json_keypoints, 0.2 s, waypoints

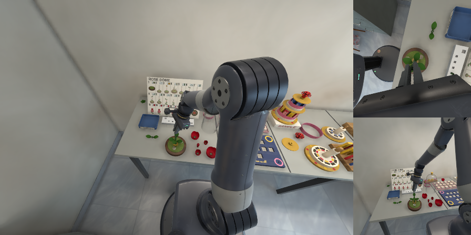R 402 205 194, -16 27 -95, 87 49 0, 9. Base. Head 6 50. Camera 17 161 779, 64 6 -77, 10 -100 0
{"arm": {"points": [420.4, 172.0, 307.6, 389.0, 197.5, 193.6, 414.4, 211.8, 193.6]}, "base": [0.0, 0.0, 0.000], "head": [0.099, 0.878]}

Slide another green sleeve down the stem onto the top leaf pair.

{"arm": {"points": [434.5, 147.7, 261.5, 391.7, 197.3, 160.1, 414.8, 210.4, 160.2]}, "base": [0.0, 0.0, -0.001], "head": [0.108, 0.880]}
